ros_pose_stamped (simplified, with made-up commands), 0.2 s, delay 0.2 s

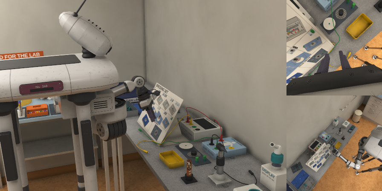R 555 348 176, 31 -18 -93, -49 -87 1, 31. Base. Camera -28 -1261 836, 30 91 -29, 95 -32 -3
pose: {position: {x: 0.5545, y: 0.3482, z: 0.1758}, orientation: {x: 0.951, y: -0.249, z: 0.175, w: 0.049}}
gripper: {position: 0.0310}
base: {forward: 0.0000, left: 0.0000, turn_left: 0.000}

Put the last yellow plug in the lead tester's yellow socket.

pose: {position: {x: 0.5125, y: 0.3491, z: 0.1069}, orientation: {x: 0.811, y: -0.482, z: 0.281, w: 0.175}}
base: {forward: -0.0001, left: 0.0000, turn_left: 0.000}
